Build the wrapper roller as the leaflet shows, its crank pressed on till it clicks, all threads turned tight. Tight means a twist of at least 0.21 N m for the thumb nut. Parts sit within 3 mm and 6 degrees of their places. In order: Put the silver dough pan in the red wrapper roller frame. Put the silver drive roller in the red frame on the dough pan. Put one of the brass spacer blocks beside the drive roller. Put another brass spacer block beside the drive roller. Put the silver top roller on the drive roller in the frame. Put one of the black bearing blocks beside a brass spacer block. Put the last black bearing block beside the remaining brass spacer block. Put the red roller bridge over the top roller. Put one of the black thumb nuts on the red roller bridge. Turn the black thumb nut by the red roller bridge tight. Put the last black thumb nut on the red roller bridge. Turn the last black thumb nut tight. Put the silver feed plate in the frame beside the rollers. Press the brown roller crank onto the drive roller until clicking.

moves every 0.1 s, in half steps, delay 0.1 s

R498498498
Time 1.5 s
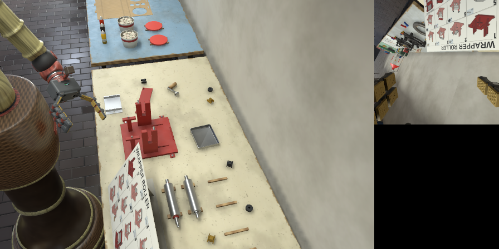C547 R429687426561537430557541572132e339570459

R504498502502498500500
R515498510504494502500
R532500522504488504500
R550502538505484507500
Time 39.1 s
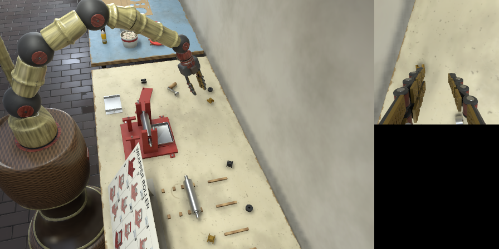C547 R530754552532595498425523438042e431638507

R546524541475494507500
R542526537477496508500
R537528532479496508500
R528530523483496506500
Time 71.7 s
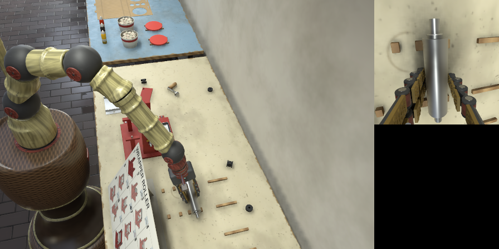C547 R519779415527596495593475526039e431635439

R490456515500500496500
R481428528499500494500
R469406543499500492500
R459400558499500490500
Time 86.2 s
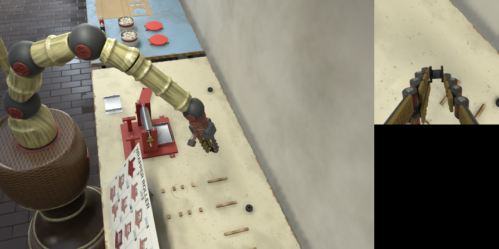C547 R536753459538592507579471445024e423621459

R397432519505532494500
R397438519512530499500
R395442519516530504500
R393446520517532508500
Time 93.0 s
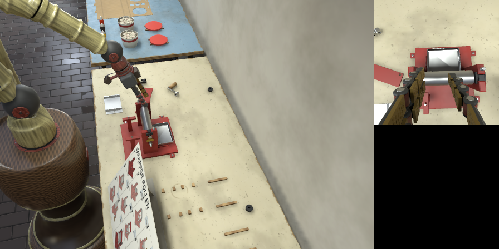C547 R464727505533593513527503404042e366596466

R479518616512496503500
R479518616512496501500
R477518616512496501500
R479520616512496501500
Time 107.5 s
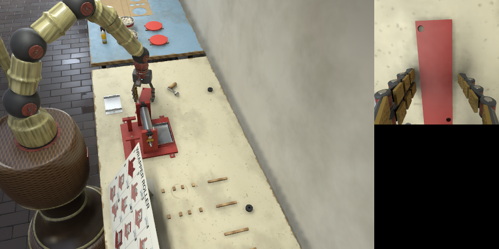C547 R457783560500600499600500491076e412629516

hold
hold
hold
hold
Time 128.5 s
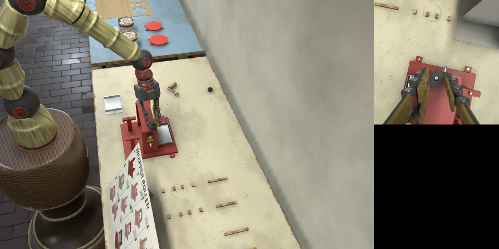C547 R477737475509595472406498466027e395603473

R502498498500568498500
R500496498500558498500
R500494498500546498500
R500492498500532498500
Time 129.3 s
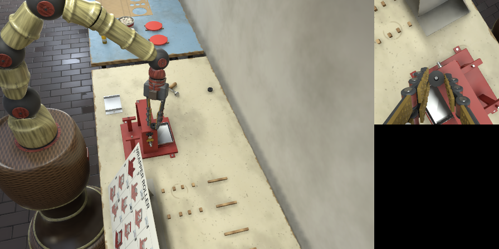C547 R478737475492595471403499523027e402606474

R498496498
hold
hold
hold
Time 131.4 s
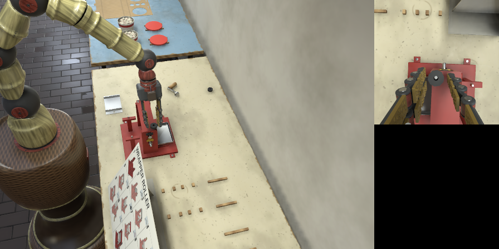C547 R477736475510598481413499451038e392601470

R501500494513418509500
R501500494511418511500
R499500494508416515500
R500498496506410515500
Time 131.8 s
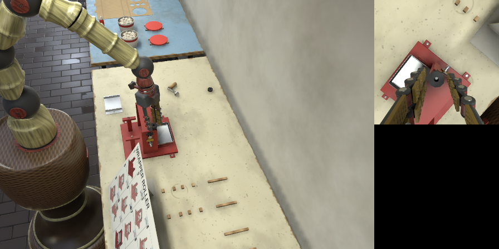C547 R477737474508600495458499409038e392600467

R500498498504402515500
R498500498501396512500
R498498498499394508500
R498498500500392504500
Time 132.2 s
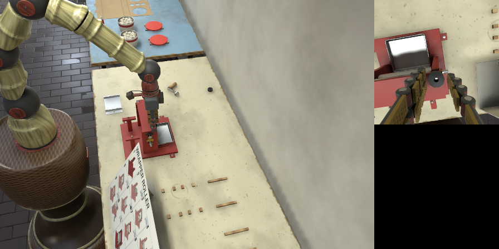C547 R477737474500600500533500406038e396602466

R498496500500392500500
R498496498500392500500
R498496498500392500500
R498498500500392500500
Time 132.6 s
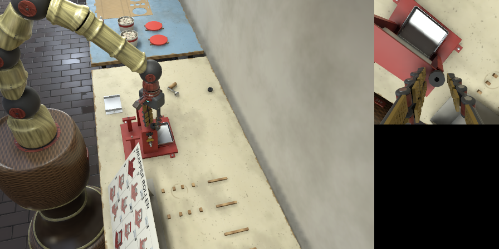C547 R477737474499600500592501460038e397602466

R498498500500392500500
R498498498500392500500
R498498498502392500500
R498496500502392500500
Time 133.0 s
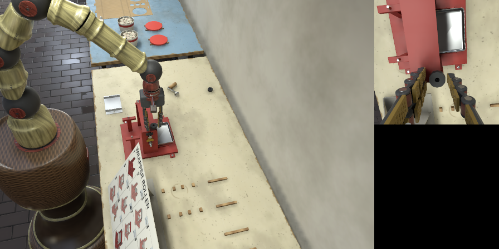C547 R477737474499600500592501540038e397602466

R498496500500392498500
R498496498500398498500
R498498498500412500500
R498498500500436500500
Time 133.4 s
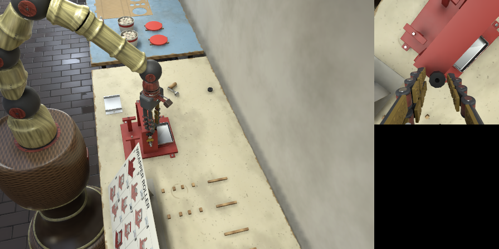C547 R477737474499600500540501592038e397602466

R498498500500468500500
hold
hold
hold
hold
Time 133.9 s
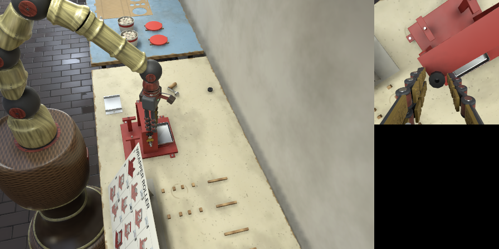C547 R477737474499600500526501596038e397602466

R498496500500500500480
hold
hold
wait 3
R500498498
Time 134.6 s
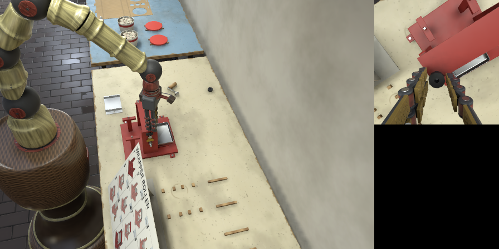C547 R477737474499600500526501596029e397602466

hold
hold
hold
R500498498500516500500
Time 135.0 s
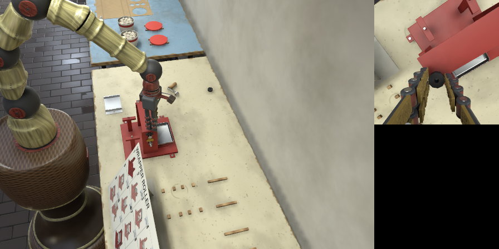C547 R477737474499600500526501596028e397602466

R500498498500548500500
R498498498500580498500
R498498498500602498500
R498498498500614500500
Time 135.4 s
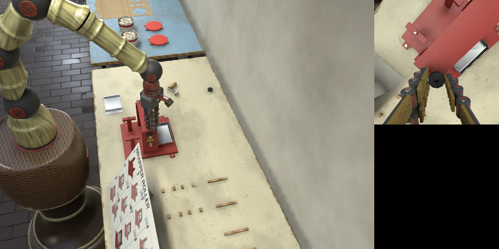C547 R477737474499600500565500576028e397602466

R498498498500618500500
R498498498500618500500
R498498498500618500500
R498498498500618500500
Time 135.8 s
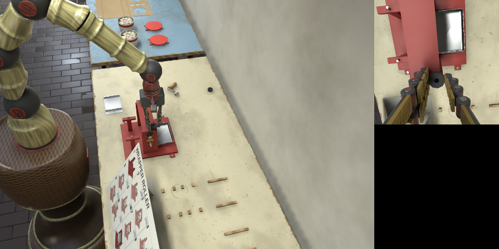C547 R477737474499600500600501498028e397602466

R498498498500618500500
R496498498500602500500
R496498498500570500500
R496498498500548500500
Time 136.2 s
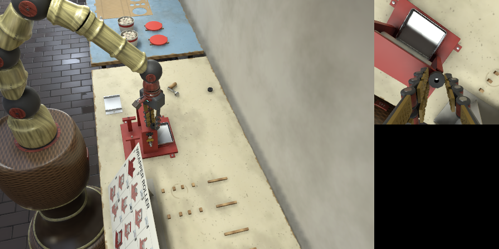C547 R478737474500600500568501427028e397602466

R496498498500540500500
R496498498500538500500
R496498498500538500500
R496498498498554500500
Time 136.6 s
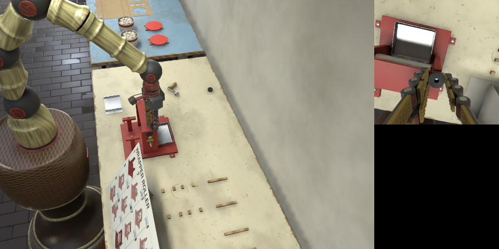C547 R478737474500600500543501410028e396602466

R496498498498584500500
R496498498500608500500
R496498500500616500500
R496498500500618500500
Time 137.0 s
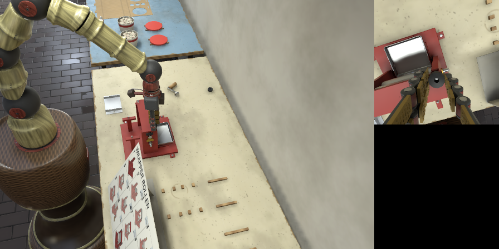C547 R478737474500600500477500403028e396602466

R496498500500618500500
R496498500500618500500
R496498500500618500500
R496498500500616500500
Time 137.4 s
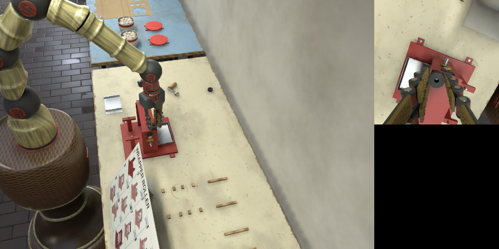C547 R478738474500600500410500457028e396602466

R498498500500616500500
R498498500500618500500
R498498500500618500500
R498498500500610500500
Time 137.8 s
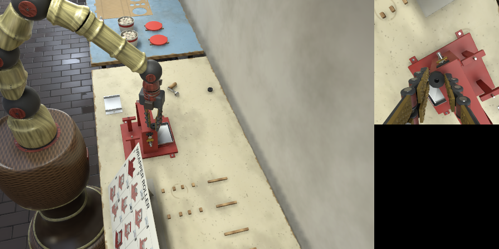C547 R477738474499600500409500542028e397602466

R498498500500598500500
R498498500500572500510
R498498500500534500508
hold
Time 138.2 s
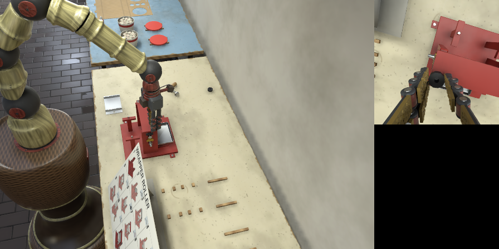C547 R477738474499600500452500588028e397602466

hold
hold
hold
hold
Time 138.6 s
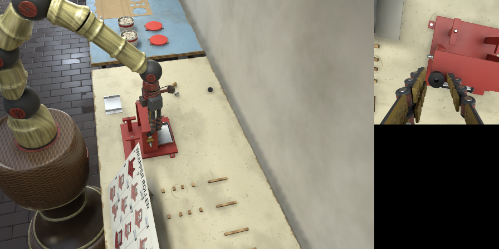C547 R477738474499600500453500588036e397602466

hold
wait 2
R498496498500466500500
R498496498500430500500
R498498500500406500500
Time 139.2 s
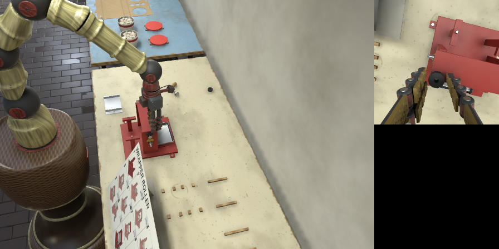C547 R477738474499600500438500578036e397602466

R498498500500390500500
R498498500500384500500
R498496498502384500500
R498496498502384500500
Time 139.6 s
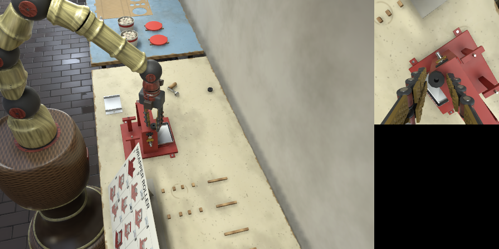C547 R477738474499600500400500507036e397602466

R498496498500384500500
R498498500500384500500
R498498500500384500500
R498498498500384500500
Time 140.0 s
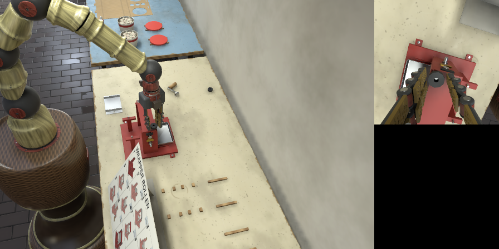C547 R477738474499600500431499428036e397602466

R498496498500384500500
R498496498500382500500
R498496500500382500500
R498498500500384500500
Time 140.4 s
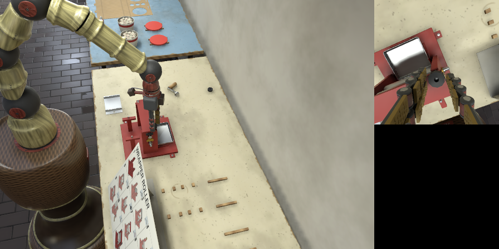C547 R477738474500600500512500401036e396602466

R498498498500384500500
R498498498500384500500
R498496500500384500500
R498496500500384500500
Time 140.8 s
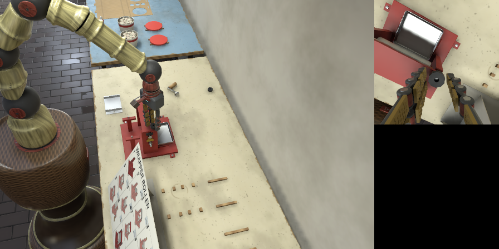C547 R477738474500600500584500446036e396602466

R498496498500384500500
R498498498500384502500
R498498500500384500500
R500498500502384500500
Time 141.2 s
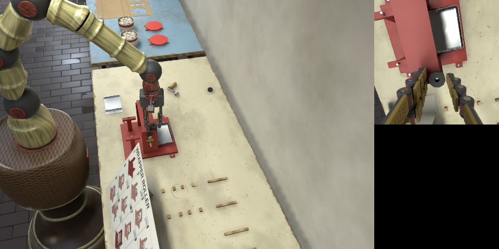C547 R477738474499600500595501531036e397602466

R498496498502386500500
R498496498500398500500
R498496498500416500482
R498498500500452500500
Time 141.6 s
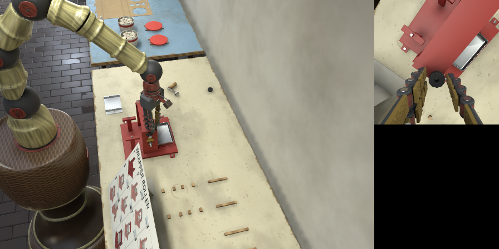C547 R477738474499600500544501590036e397602466

R498498500500484500500
hold
hold
hold
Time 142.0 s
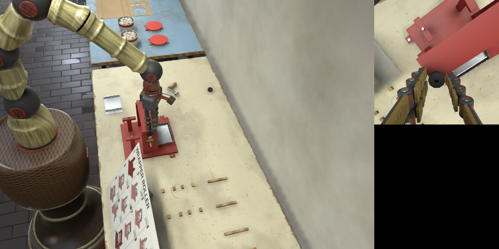C547 R477738474499600500530501595029e397602466

hold
hold
hold
hold
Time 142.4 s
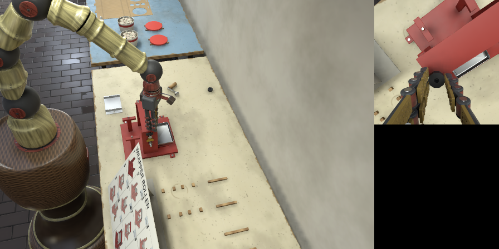C547 R477738474499600500531501595028e397602466

R498496498500506498500
R498496498500534498500
R498496498500568500500
R498496498500594500500
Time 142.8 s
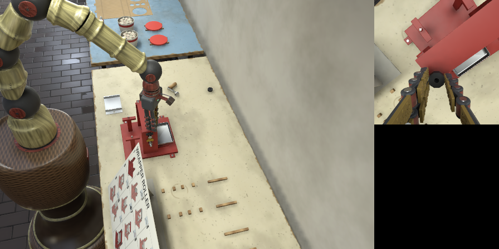C547 R477738474500600500547500588027e397602466

R498496498500610500500
R498496498500616500500
R498496498500618500500
R498496498500618500500
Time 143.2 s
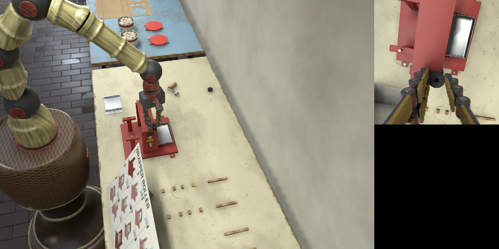C547 R477738474499600500597501525027e397602466

R498496498500618500500
R498496498500618500500
R498496498500616500500
R498496498500616500500
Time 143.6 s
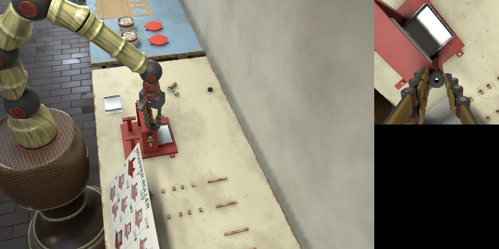C547 R478738474499600500580501440027e397602466

R496496498500618500500
R496496498500618500500
R498496500500618500500
R498496500500618500500
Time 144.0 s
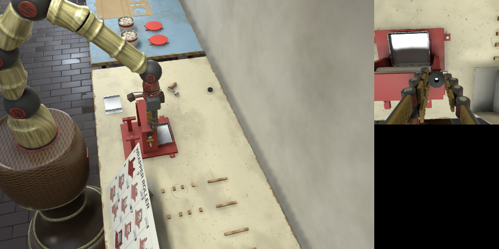C547 R477738474500600500504500400027e396602466

R498496500500618500500
R498496498500618500500
R498496498500616500500
R498496500500616500500
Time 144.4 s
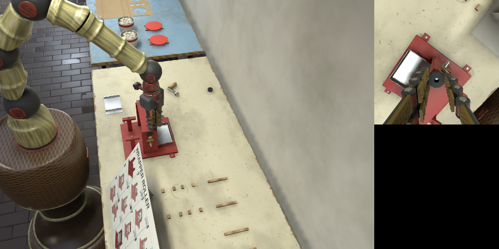C547 R477738474500600500425500434027e396602466

R498496500500618500500
R498496500500618500500
R498496500500618500500
R498496500500618500500
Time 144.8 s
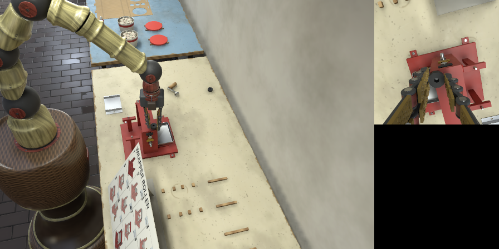C547 R477738474500600500401500517027e396602466

R498496500500614500500
R498496500500602500500
R498496500500584500510
R498496500500550502508
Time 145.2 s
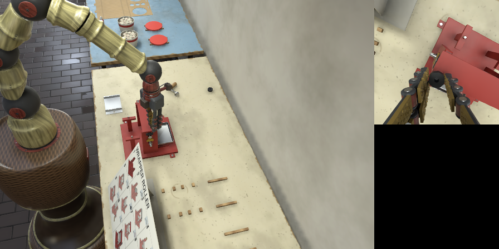C547 R477738474500600500444500583027e396602466

hold
R498496500500502500500
R498498498
hold
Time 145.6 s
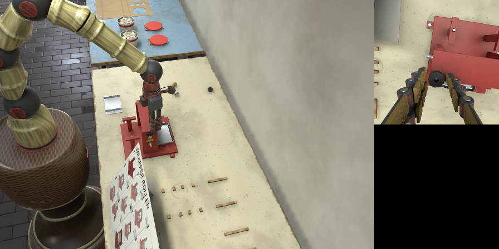C547 R477738474499600500457500590035e397602466

hold
hold
R498496500500464500500
R498496500500428500500
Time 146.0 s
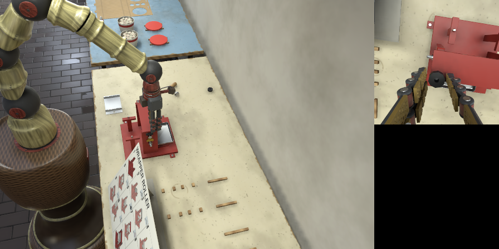C547 R477738474499600500447500585035e397602466

R498498498500404500500
R498498498500390500500
R498498498502384500500
R498496500502382500500
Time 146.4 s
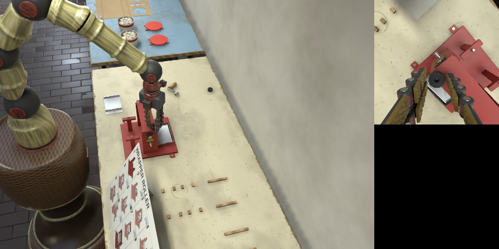C547 R478738474499600500402499522035e397602466

R498496500500382500500
R498496498500382500500
R496498498500384500500
R498498498500384500500
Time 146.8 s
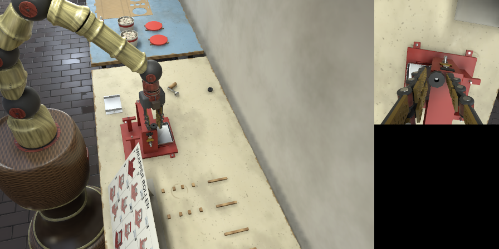C547 R477738474500600500422499438035e397602466

R498496500500382500500
R498496500502382500500
R498498500502382500500
R498498498500382500500
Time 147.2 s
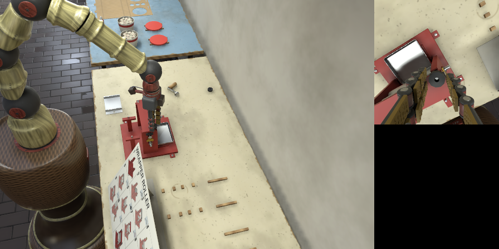C547 R477738474499600500499500400035e397602466

R498498498500382500500
R498496498500384500500
R498496498500384500500
R498496500500382500500
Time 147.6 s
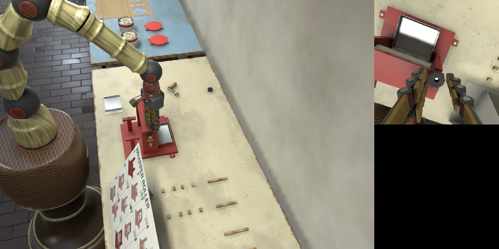C547 R477738474499600500577501436035e397602466

R498498500500382500500
R498498500500382500500
R498498498502382500500
R498496498502384500500
